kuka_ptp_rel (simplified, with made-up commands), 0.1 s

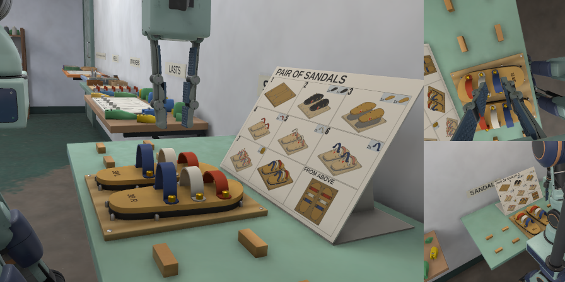R joints 5 16 -36 127 12 39 42, 321 -231 183, 0 -4 -100, -100 2 0, 32. Torso joints 398. Base. Camera 122 -788 283, 42 88 -23, 91 -42 5

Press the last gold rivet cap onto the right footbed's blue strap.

PTP_REL {A1 0.32, A2 -0.07, A3 0.04, A4 -0.15, A5 0.34, A6 0.45, A7 -0.37}
GRIP(71.5)
